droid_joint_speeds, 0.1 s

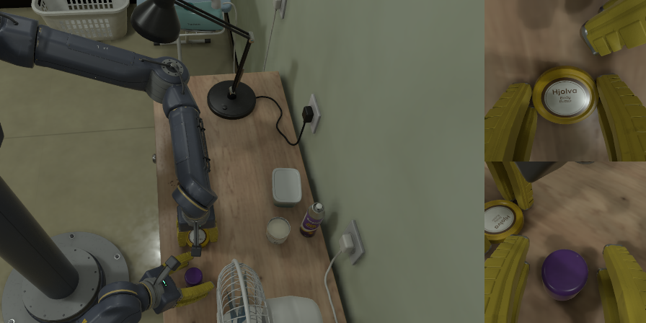R joints 44 38 -65 106 -149 45 4, 635 -63 34, 54 62 -57, 75 -66 0, 73. L joints 69 19 -84 87 -144 106 -35, 603 45 9, 0 0 -100, -93 -37 0, 64. Camera 750 -390 1093, -6 55 -84, 98 21 7

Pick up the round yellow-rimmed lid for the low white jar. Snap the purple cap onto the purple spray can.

[0.00, 0.00, 0.00, 0.00, 0.00, 0.00, 0.00, 0.70, 0.00, 0.00, 0.00, 0.00, 0.00, 0.00, 0.00, 0.56]
